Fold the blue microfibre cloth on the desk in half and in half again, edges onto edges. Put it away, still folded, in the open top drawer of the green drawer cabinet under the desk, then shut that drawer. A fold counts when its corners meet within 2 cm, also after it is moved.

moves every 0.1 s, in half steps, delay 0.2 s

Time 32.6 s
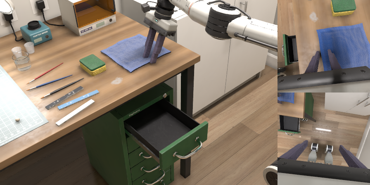C539 R603619535500600500578500562128e677565538 L499679522468593485440492579034e554613464

L496508504
L499506501
hold
hold
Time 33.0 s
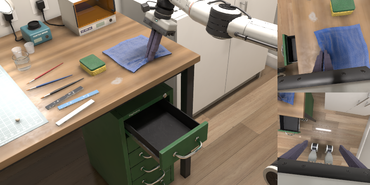C539 R603619535500600500578500562128e677565538 L498679523467593485440491579004e554613465

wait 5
L500508497
L507506487500500500500
L519504474503502500500
L530502460503502500500
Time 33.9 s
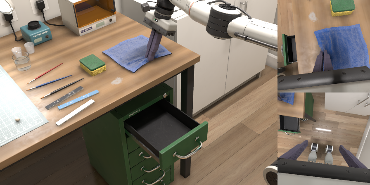C539 R603619535500600500578500562128e677565538 L499679522467593486440490579004e553613463

L537500452501502501500
L540498449501500501500e475484427
L538496448501500501500e481484430
L531490458504502501500e486488445
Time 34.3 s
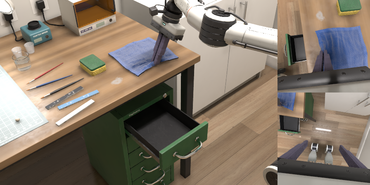C539 R603619535500600500578500562128e677565538 L506679513464593489441487580004e546610447

L519486474504502501500
L497480503504500504500
L475476529506500505500
L458480551509500508500
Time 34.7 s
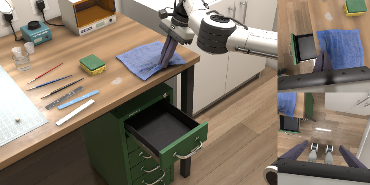C539 R603619535500600500578500562128e677565538 L510676507462592493442483580004e544608438

L447486562512500511500
L441494568515500514500
L440498567515502514500e514506543
L449500557513502512500
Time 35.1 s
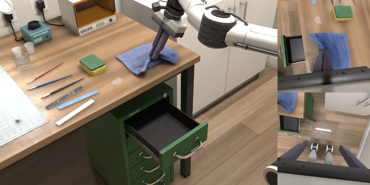C539 R603619535500600500578500562128e677565538 L499672520456590499443473578004e546609447

L462498544510500510500
L479500525506500505500
hold
L499500501
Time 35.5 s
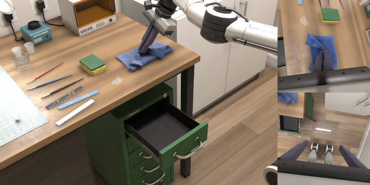C539 R603619535500600500578500562128e677565538 L491672529451587505446465576004e549610455

hold
L500500500
hold
L499502504500502500500
L499504513500506500500
L498506523500508500500
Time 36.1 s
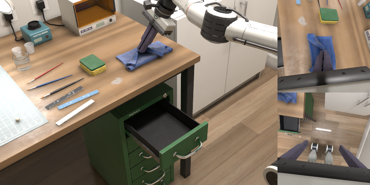C539 R603619535500600500578500562128e677565538 L491672530451587506446464576004e549610455

L497508530500510500500
L494508530499512499500
L495506526499512499500
L498504517500508500520
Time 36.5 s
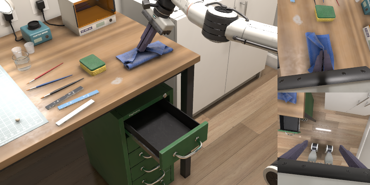C539 R603619535500600500578500562128e677565538 L490674535452587508452466580004e551612460

L499502507
hold
hold
L500492500
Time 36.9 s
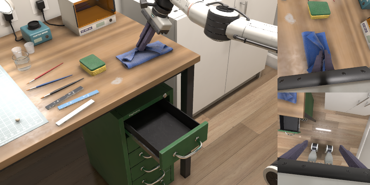C539 R603619535500600500578500562128e677565538 L490675538453588510454466582024e552613462

L500476500
L504466501497506500514
L509466503494514500500
L513474504493522502500
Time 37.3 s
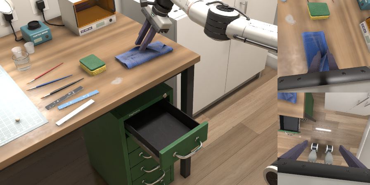C539 R603619535500600500578500562128e677565538 L490671538453587510455466582034e552611462

L514482505493528502500
L517490505490532502500
L517494505487534502500e497488489
L519494507490534502500
